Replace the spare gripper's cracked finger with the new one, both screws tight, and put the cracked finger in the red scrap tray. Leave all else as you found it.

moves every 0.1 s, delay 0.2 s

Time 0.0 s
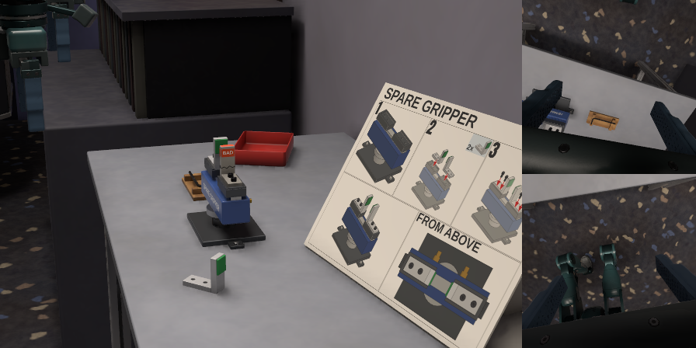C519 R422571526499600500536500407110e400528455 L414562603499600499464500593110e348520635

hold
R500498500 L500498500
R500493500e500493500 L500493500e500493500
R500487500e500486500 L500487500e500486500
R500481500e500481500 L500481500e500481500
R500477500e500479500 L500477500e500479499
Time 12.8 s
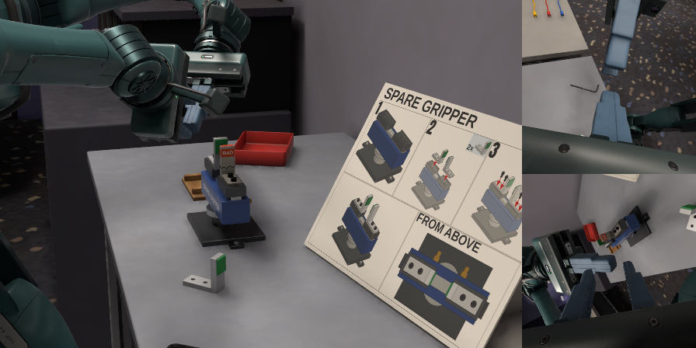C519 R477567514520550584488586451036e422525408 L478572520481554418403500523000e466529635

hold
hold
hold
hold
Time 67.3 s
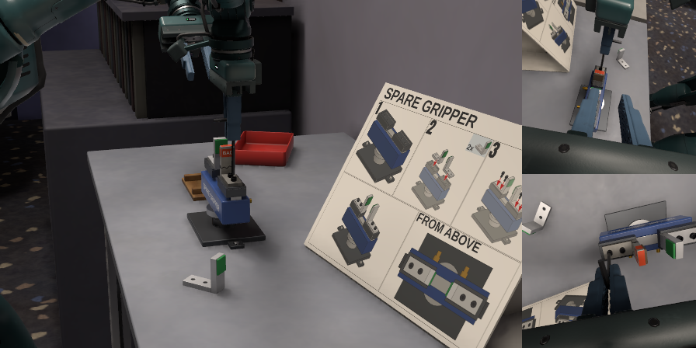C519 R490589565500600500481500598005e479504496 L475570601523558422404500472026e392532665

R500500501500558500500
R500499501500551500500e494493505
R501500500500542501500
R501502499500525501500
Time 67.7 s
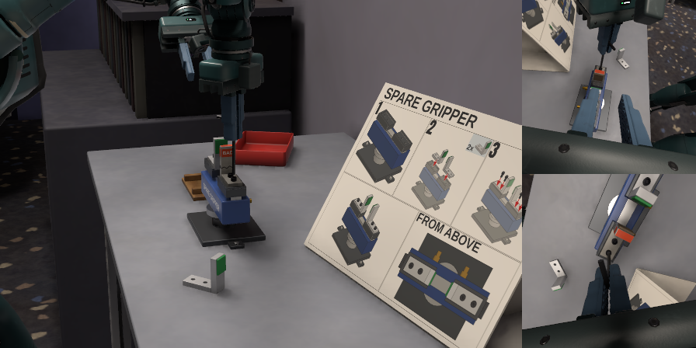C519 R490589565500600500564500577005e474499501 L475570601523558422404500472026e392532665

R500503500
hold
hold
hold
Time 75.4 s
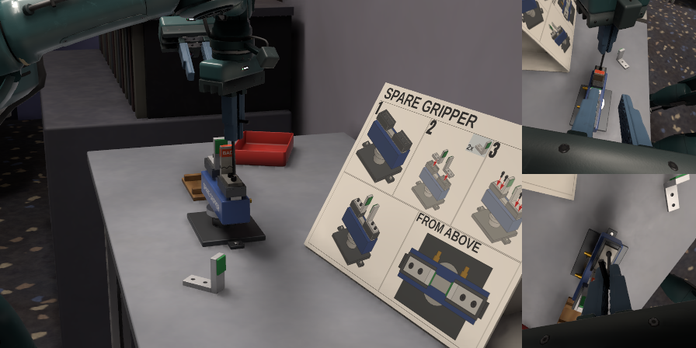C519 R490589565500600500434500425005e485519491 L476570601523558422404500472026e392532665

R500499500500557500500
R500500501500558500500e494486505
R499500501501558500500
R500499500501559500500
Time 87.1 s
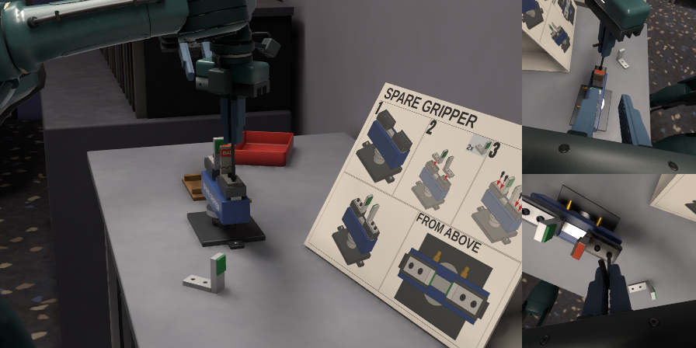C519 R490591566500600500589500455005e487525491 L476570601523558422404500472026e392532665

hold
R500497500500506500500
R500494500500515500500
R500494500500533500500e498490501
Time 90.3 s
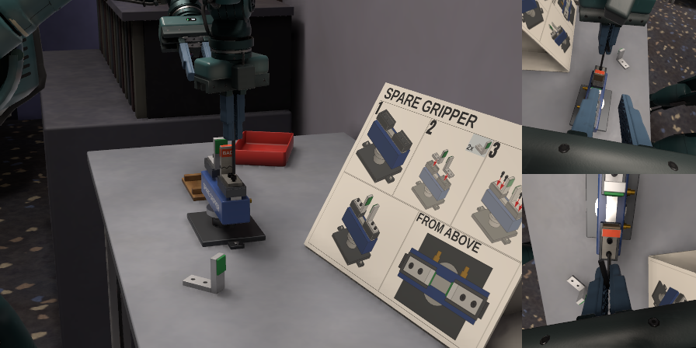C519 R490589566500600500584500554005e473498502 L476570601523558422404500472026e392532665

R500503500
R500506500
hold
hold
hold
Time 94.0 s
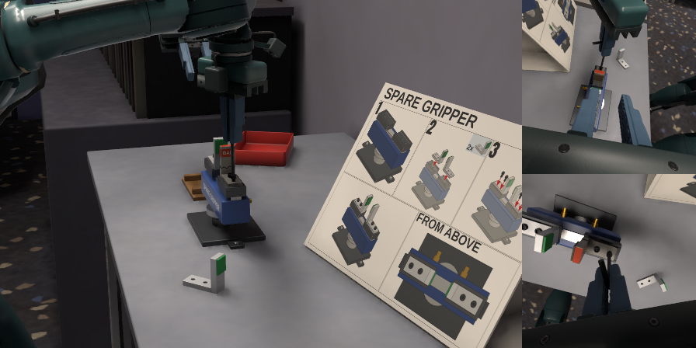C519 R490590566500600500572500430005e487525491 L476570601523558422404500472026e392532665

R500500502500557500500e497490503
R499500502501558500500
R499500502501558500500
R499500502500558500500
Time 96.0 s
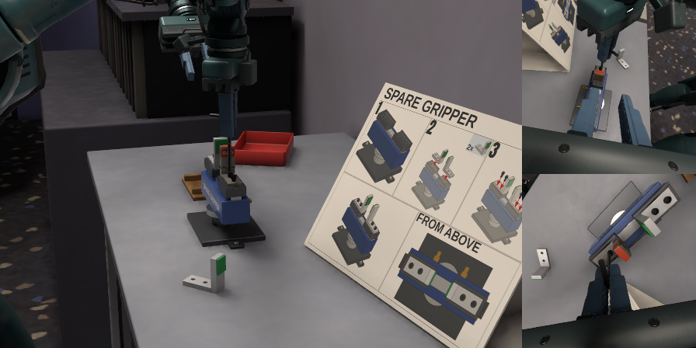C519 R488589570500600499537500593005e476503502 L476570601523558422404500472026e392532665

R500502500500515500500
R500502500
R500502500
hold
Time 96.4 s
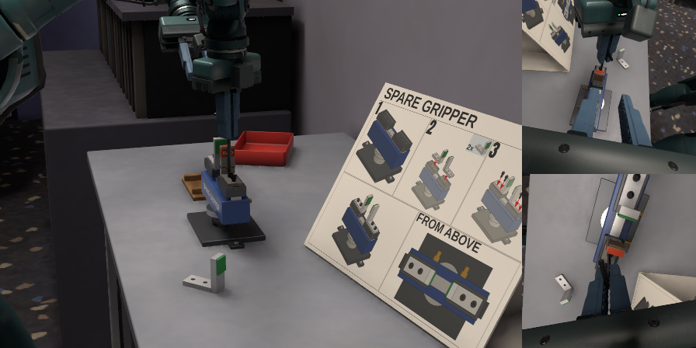C519 R488590571500600500569500573005e474501505 L476570601523558422404500472026e392532665

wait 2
R500500499
R501501499
R501503499
R500505500
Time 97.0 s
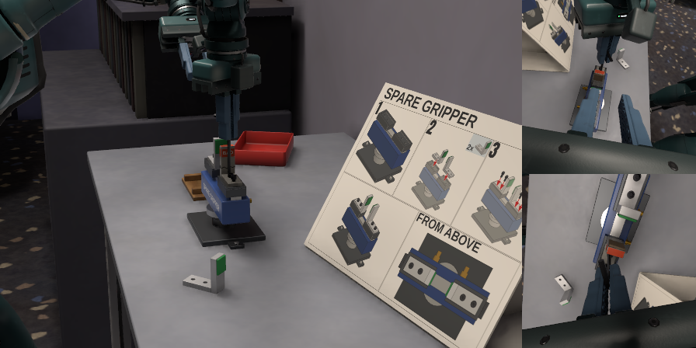C519 R488591571500600500568500573005e474501505 L476570601523558422404500472026e392532665

hold
hold
R500497500
R500489500
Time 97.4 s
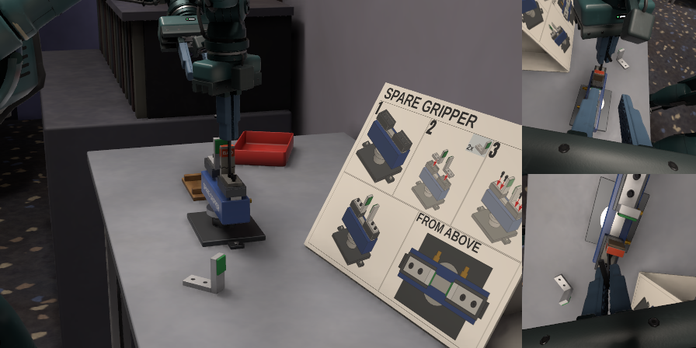C519 R488591571501600500568500573005e474501505 L475570601523558422404500472026e392532665

R500483500
R499483500
R499490500
R500497500
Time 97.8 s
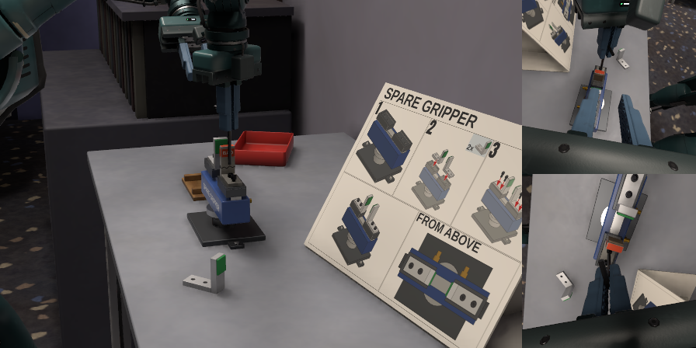C519 R488586571500600500568500573005e473499504 L475570601523558422404500472026e392532665

hold
hold
R501509500
R502518500
R502516500
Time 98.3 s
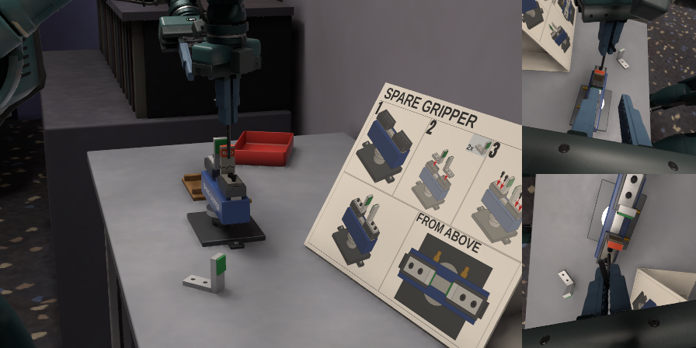C519 R488584570500600500568500573005e473498503 L476570601523558422404500472026e392532665

R501509500
hold
R500501500
hold
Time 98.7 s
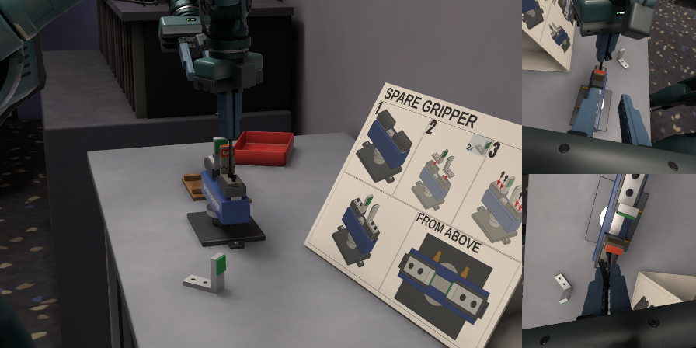C519 R489590570500600500568500573005e474501504 L476570601523558422404500472026e392532665

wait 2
R499501501
R499503501
R500505500
hold
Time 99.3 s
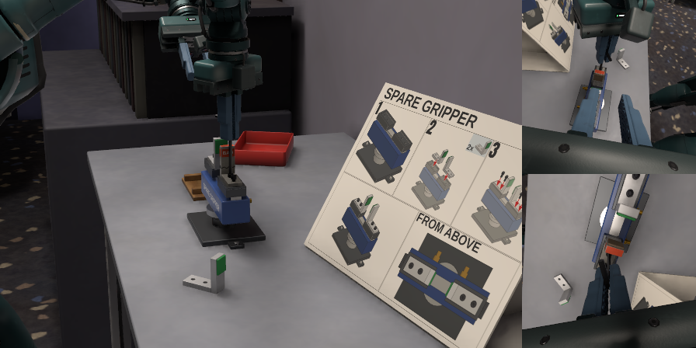C519 R488591571500600500568500573005e474501505 L476570601523558422404500472026e392532665

hold
R500501500500477500500
R500501500500453500500
R500501500500444501500
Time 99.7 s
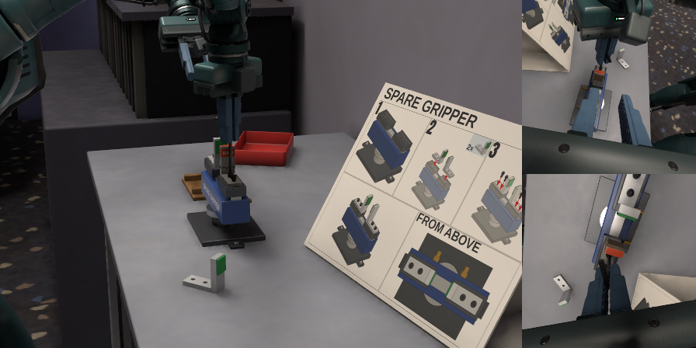C519 R488592571500600500568500573005e474502505 L476570601523558422404500472026e392532665

R500500500500444500500e508511494
R500500500500444500500
R500500500500444500500
R500500500500445500500
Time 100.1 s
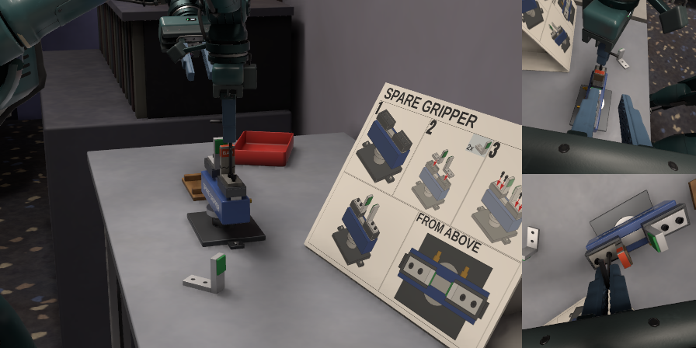C519 R488592571500600500486500599005e478507502 L476570601523558422404500472026e392532665

R500500501500444500500
R500500501500445500500
R500500500500444500500e504508497
R500500500500444500500
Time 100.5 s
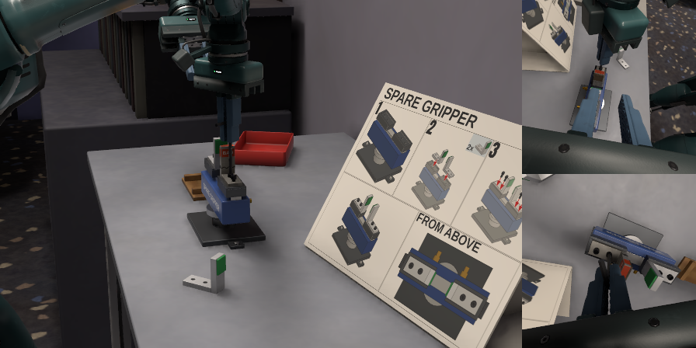C519 R488592571501600500423501563005e481512499 L476570601523558422404500472026e392532665

R500500500500444500500
R500500500500444501500
R499500501499444501500
R499500501499445500500
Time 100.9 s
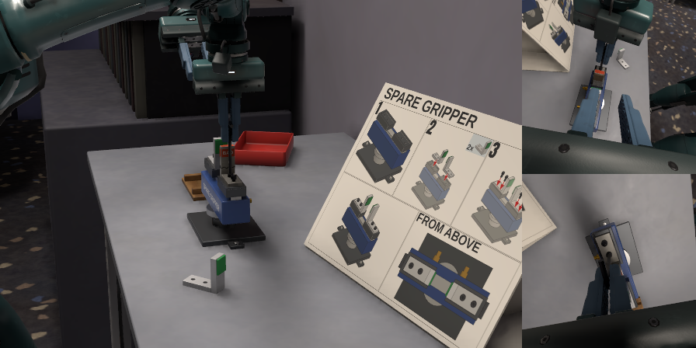C519 R488592571501600500404501472005e483516498 L476570601523558422404500472026e392532666

R499501500500445500500
R499501500500444501500e502506497
R500501500500444501500
R499501500499444501500
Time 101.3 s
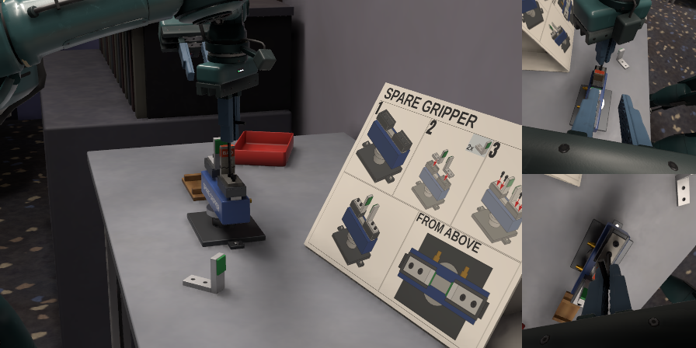C519 R488591571501600500457500410005e484521497 L476570601523558422404500472026e392532665

R499501500499444500500
R499501500500444500500
R500501500500444501500
R500500500499444501500e501505499
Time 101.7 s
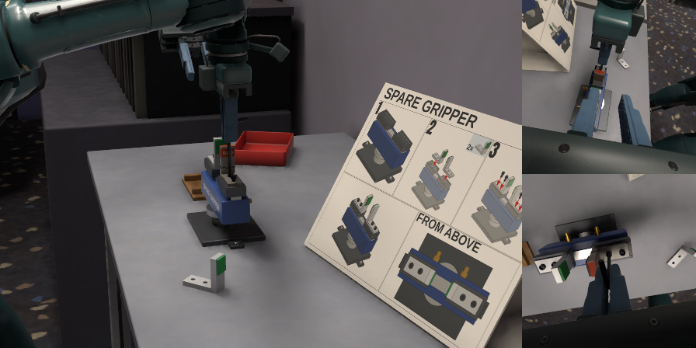C519 R488591571501600500541500409005e485524496 L476570601523558422404500472026e392532665

R499501501499448500500
R499501501500468500500
hold
hold
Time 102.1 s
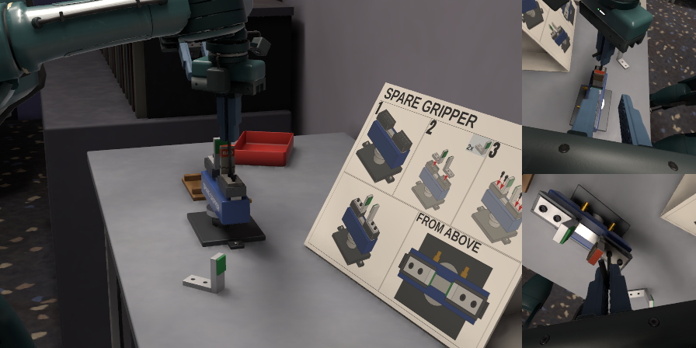C519 R488591571500600500593500464005e486526496 L476570601523558422404500472026e392532665

R500501500500500500500
hold
R500500500500501500500
R500497500500506500500
R500494500501515500500
R500494500501533500500
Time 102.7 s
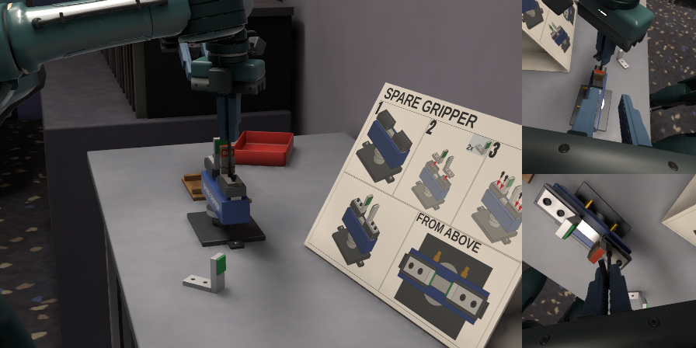C519 R488591571500600500595500468005e486527496 L476570601523558422404500472026e392532666

R500497500500549501500e498491501
R500499500500557501500
R500499501500558500500
R500500500501558500500
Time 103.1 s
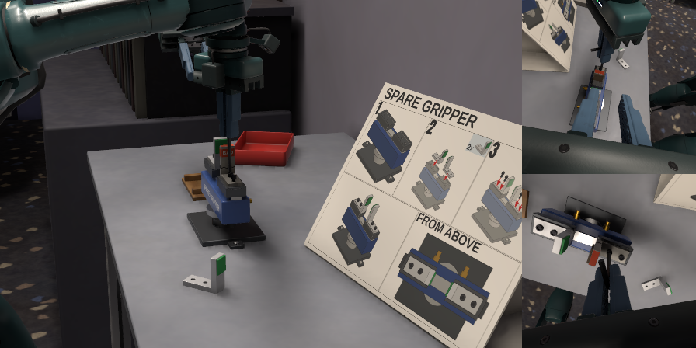C519 R488590571500600500577500436005e485524496 L475570601523558422404500472026e392532665

R500500500501558500500
R500500500500558500500e497490502
R500499500500558500500
R500500500500558500500
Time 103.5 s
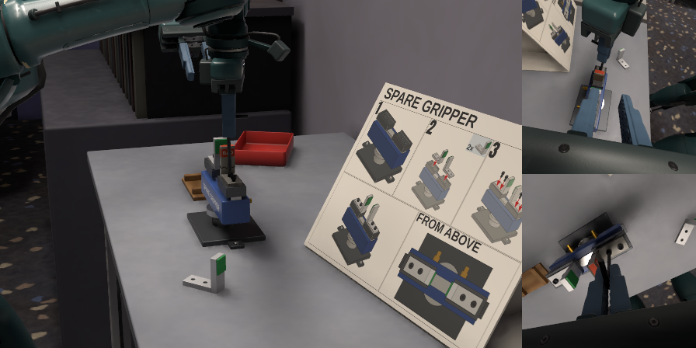C519 R488589571500600500487500401005e485522496 L476570601523558422404500472026e392532665

R501500500501558500500
R501500500500559500500e495487502
R500499500500558500500
R499499500500558500500
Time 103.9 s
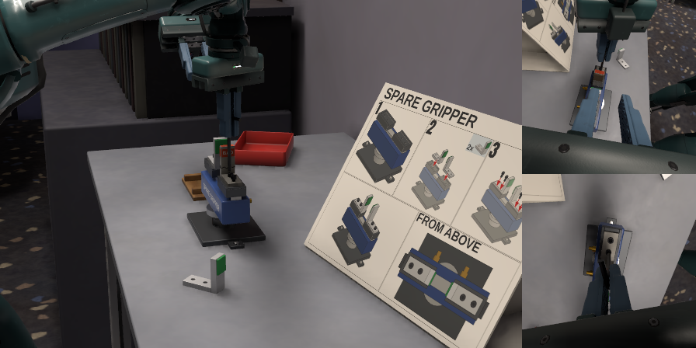C519 R488589571500600500415500447005e484518497 L476570601523558422404500472026e392532665

R500500500501559500500
R500500500500559500500
R500499500500558500500
R500500500500557500500e492486505
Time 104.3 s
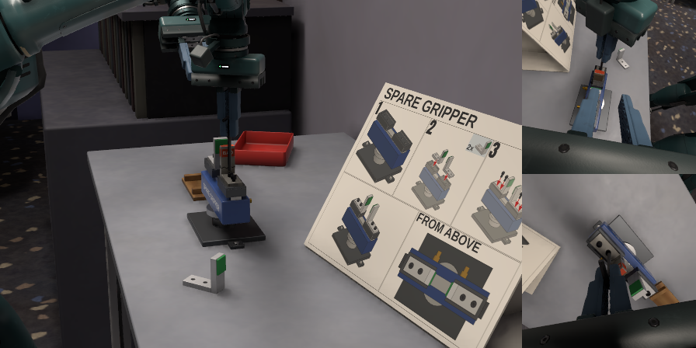C519 R488589571500600500406500534005e481512499 L476570601523558422404500472026e392532665

R500500500500558500500
R500499500500558500500
R500499500500558500500
R500500500500559500500
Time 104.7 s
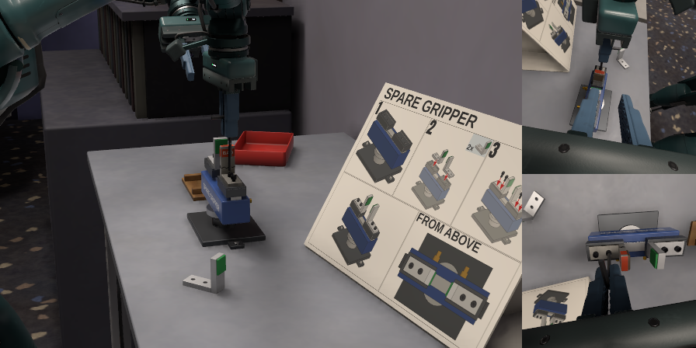C519 R488589571500600500467500595005e478507501 L476570601523558422404500472026e392532665

R500500500501557500500
R500500500500551500500
R500500500500542500500
R500502500500524500500e493493506
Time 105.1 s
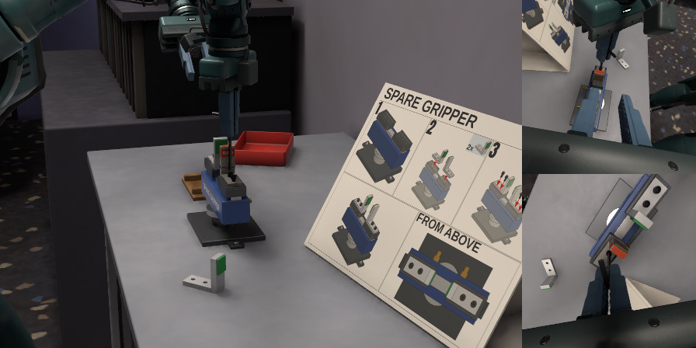C519 R488589571500600500543500590005e475502504 L476570601523558422404500472026e392532665

R500503499500508500500
R500502500
R500501500500500500500
hold
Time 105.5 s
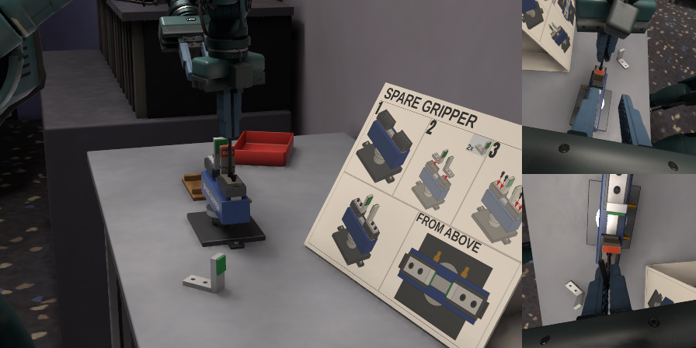C519 R489590570500600500582500558005e472499506 L476570601523558422404500472026e392532665

hold
R500503500
R500505500
hold
R499501500
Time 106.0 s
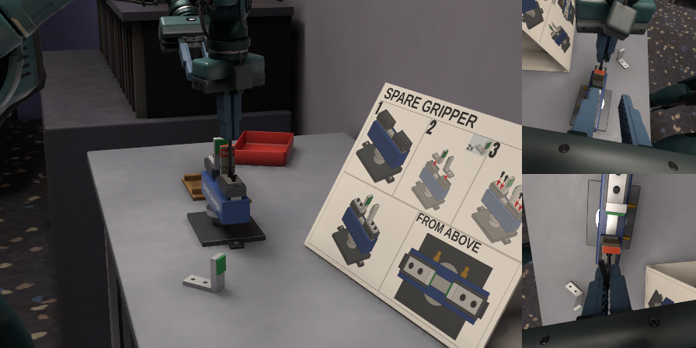C519 R489591570500600500582500558005e472499506 L476570601523558422404500472026e392532665

hold
hold
R500501500500475501500
R500501500500451500500
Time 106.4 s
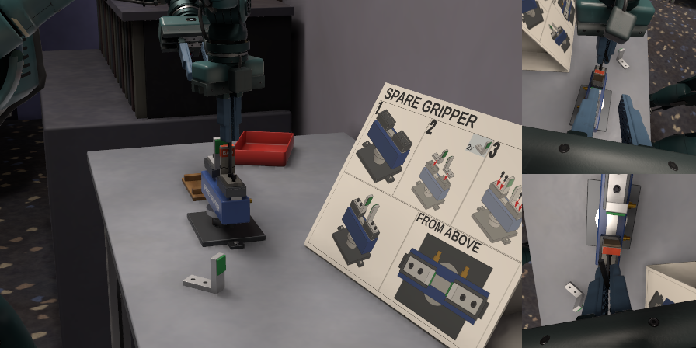C519 R489591570500600500582500558005e472499507 L476570601523558422404500472026e392532665

R500501500500443500500
R500500500500442500500
R500500500499441501500
R500500500499441500500
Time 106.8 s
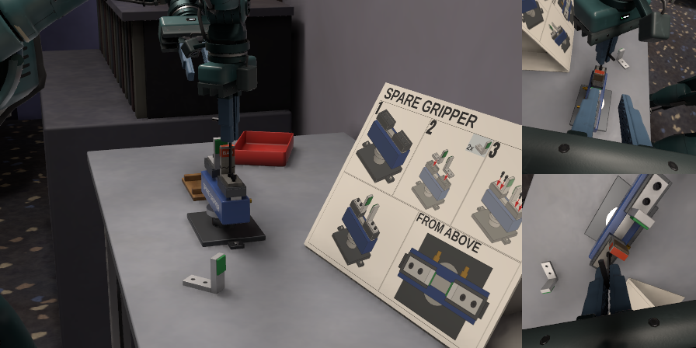C519 R488591570501600500536500593005e475503504 L476570601523558422404500472026e392532665

R499500500500443500500
R500500500500443501500
R500500500500442501500e506511496
R499500500500442501500
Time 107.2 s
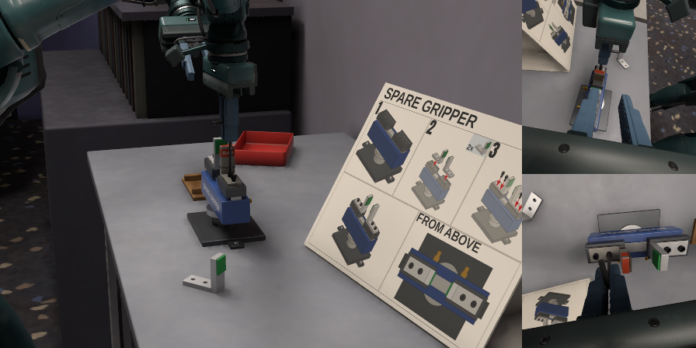C519 R488591571501600500450501586005e480509501 L476570601523558422404500472026e392532666

R499500500500442500500
R499500500500443500500
R499501500500443501500
R499501501500442501500e503508498
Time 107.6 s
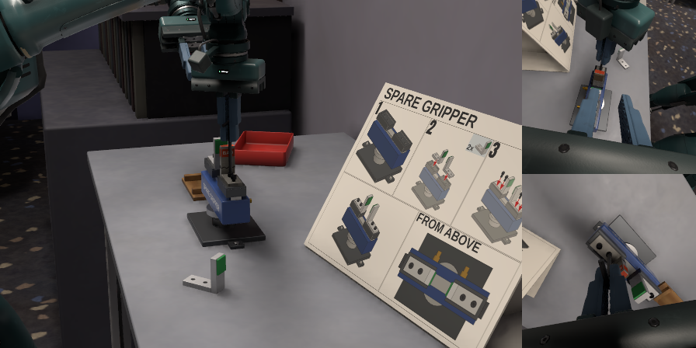C519 R488591571500600500403500526005e482514499 L476570601523558422404500472026e392532665

R499501501499442500500
R499501501499441500500
R499501500500441501500
R500501500500442501500
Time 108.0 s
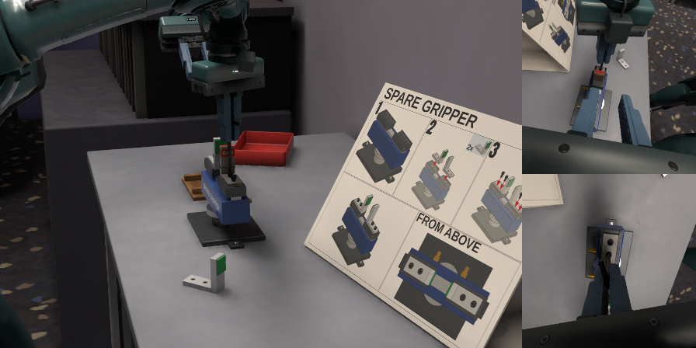C519 R488591571501600500425501433005e484518498 L476570601523558422404500472026e392532665

R500501500499443501500
R500501500499442500500
R499501500500442500500e501504500
R499501500500442501500
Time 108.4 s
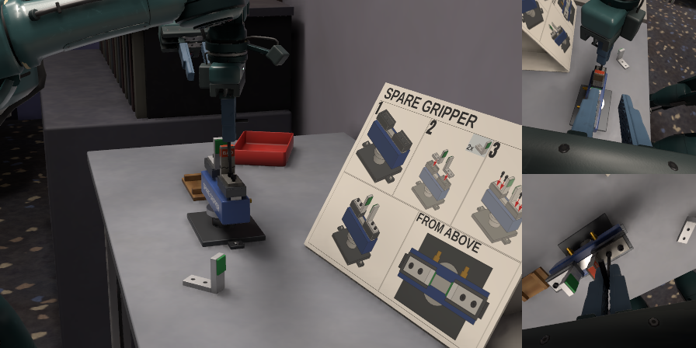C519 R488591571500600500495500400005e485523497 L476570601523558422404500472026e392532665

R500500500499442501500
R500500501499446500500
R499500501500466500500
hold
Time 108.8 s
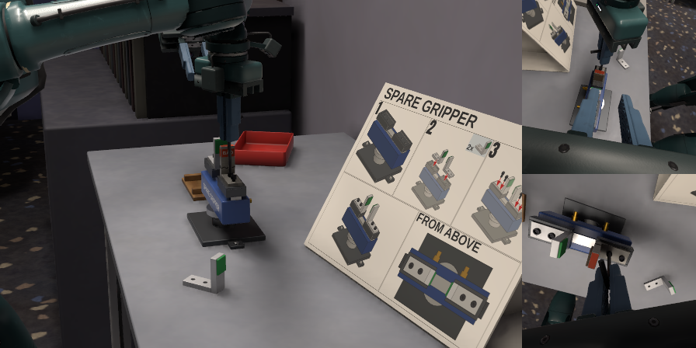C519 R488591571500600500581500441005e486525496 L476570601523558422404500472026e392532665

hold
hold
R500497500501506501500
R500494500501514501500
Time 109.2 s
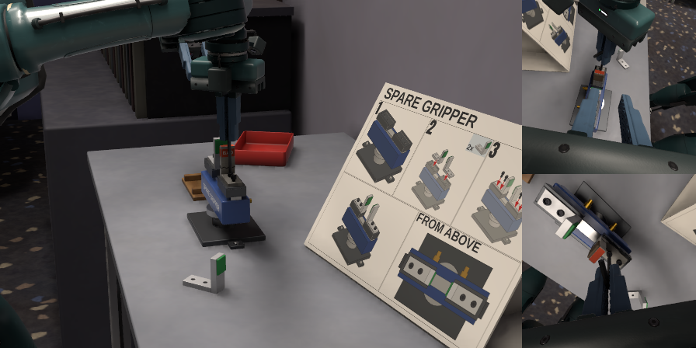C519 R488591571500600499595499468005e486526496 L476570601523558422404500472026e392532665

R500494500501532500500
R500497500500550500500e498491501
R500499500500556500500
R501500500500558500500
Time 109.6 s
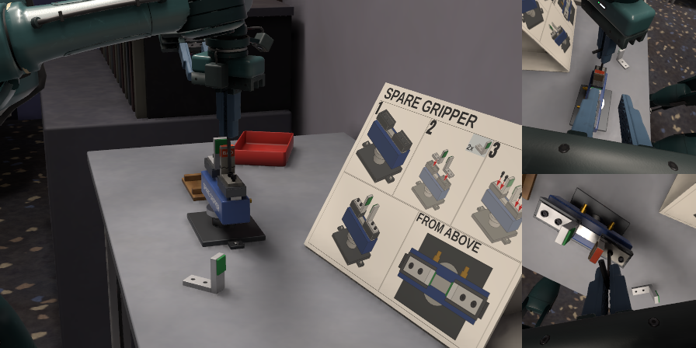C519 R488589571500600500583500444005e486525496 L476570601523558422404500472026e392532665

R500500500500559500500
R500500500501559500500e498491501
R500500500501558500500
R500499499500558500500
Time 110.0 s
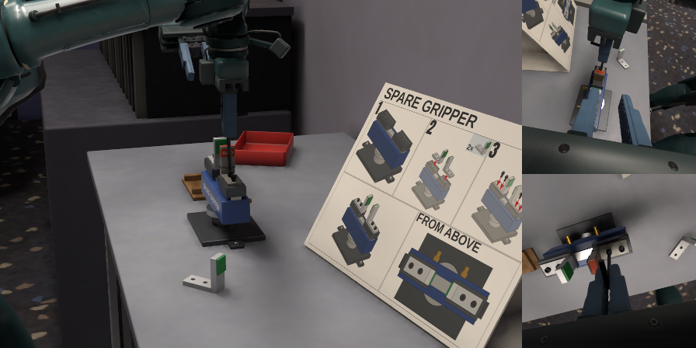C519 R488589571500600500509500400005e485522496 L476570601523558422404500472026e392532665

R501499500500558500500
R501500500501558500500e496489502
R500500500501558500500
R500499500500558500500
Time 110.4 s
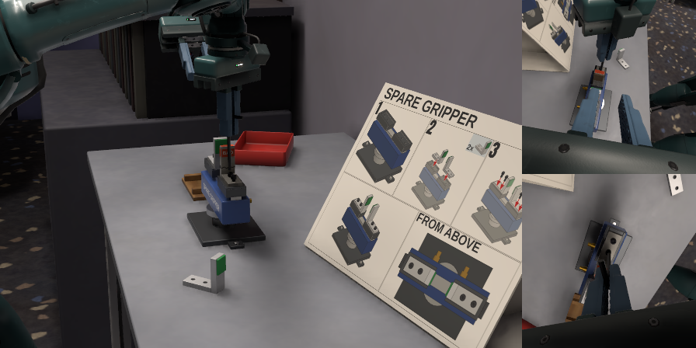C519 R488589571500600500429500430005e484518497 L476570601523558422404500472026e392532665

R500500500500558500500
R500500500501559500500e495488504
R500500499500558500500
R500499500500557500500
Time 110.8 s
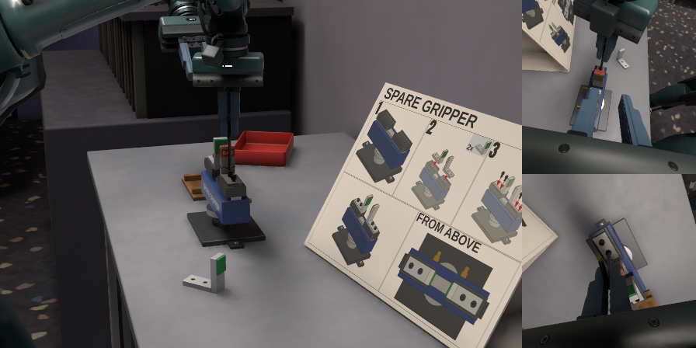C519 R488589571500600500400500501005e482514498 L476570601523558422404500472026e392532665

R500499501501558500500
R500500500500559500500e492487506
R500500499500559500500
R500500500500558500500
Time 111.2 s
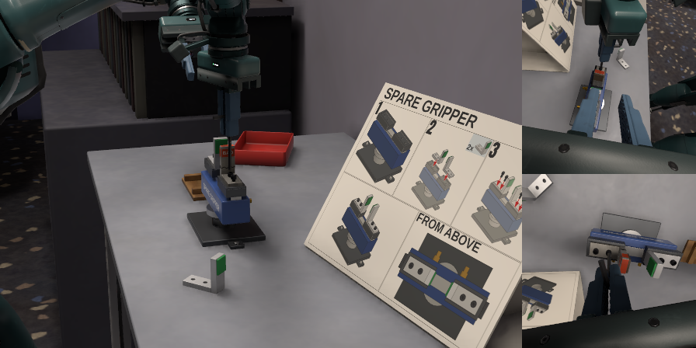C519 R488589571500600500447500585005e479508500 L476570601523558422404500472026e392532665

R499500500500558500500e489486508
R500499500501557500500
R500499500501551500500
R500500500500542500500
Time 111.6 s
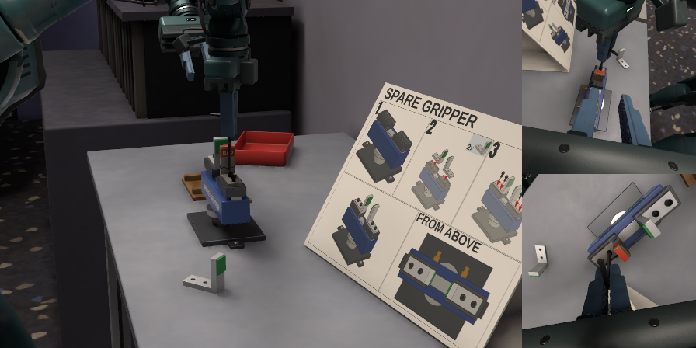C519 R488589570500600500533500594005e475502503 L476570601523558422404500472026e392532665

R500502500500524500500
R500503500500508500500
hold
R500501500
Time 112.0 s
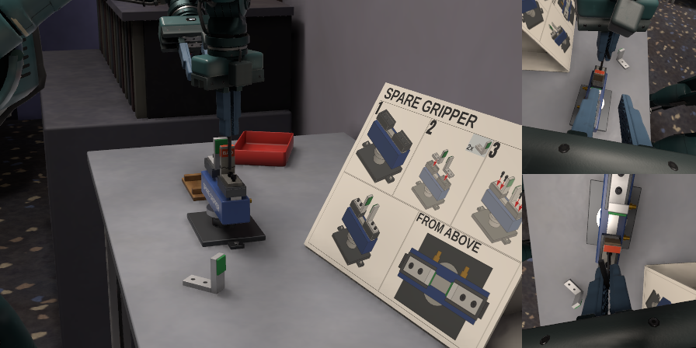C519 R488589571501600500581500559005e472498506 L476570601523558422404500472026e392532665

hold
hold
R500503500
R500506500
hold
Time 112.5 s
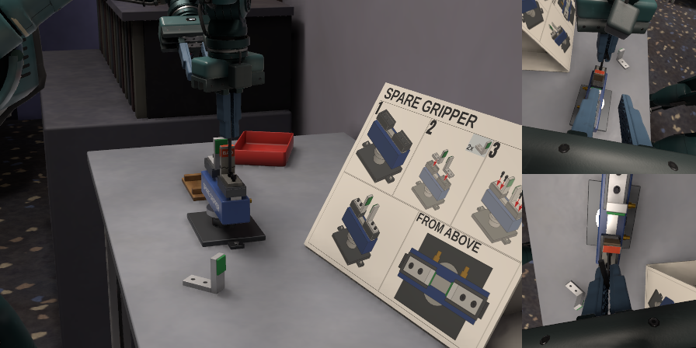C519 R488590570500600500582500558005e472499506 L476570601523558422404500472026e392532665

hold
hold
R500496500
R500489500
R500483500
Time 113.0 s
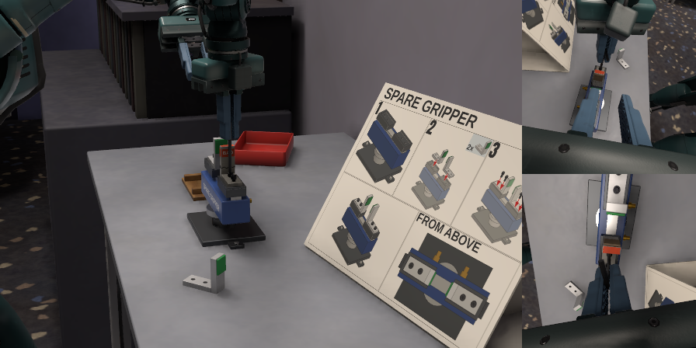C519 R488590570500600500582500558005e472499506 L475570601523558422404500472026e392532665

R500483500
R500489500
hold
hold
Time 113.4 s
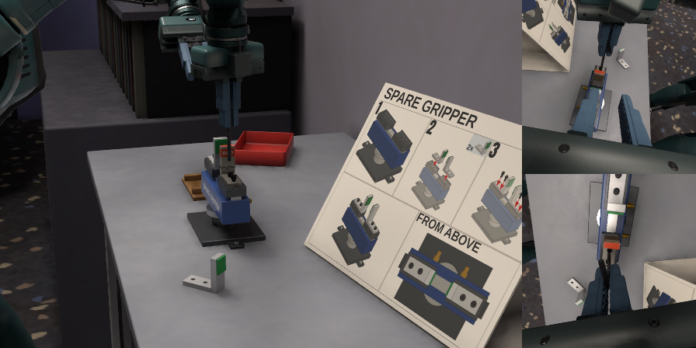C519 R488585570500600500582500558005e471496505 L476570601523558422404500472026e392532665

hold
R501510499
R501518499
R501516499
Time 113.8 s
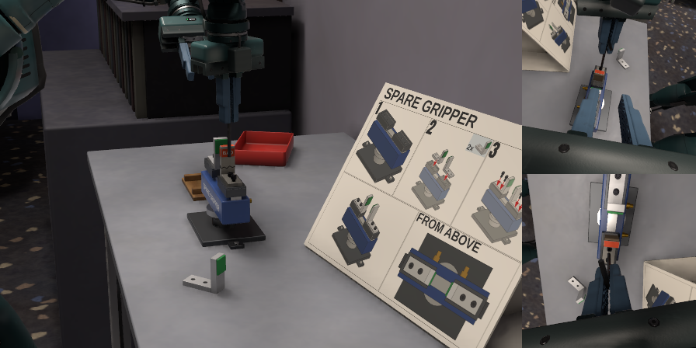C519 R488584571500600500582500558005e470496505 L476570601523558422404500472026e392532665

R500509499
hold
R500501500
hold
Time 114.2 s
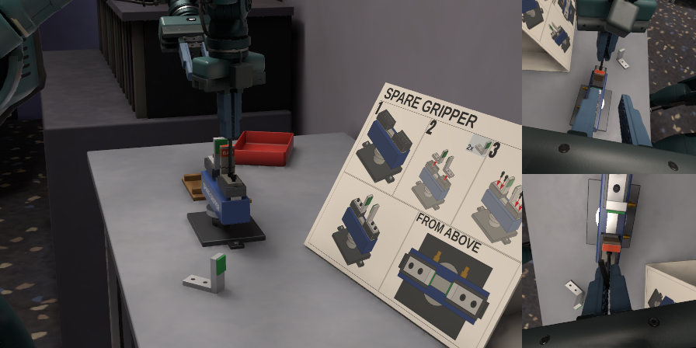C519 R489590570500600500582500558005e472499506 L476570601523558422404500472026e392532665

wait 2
R500501501
R500503501
R500504500
R500503500
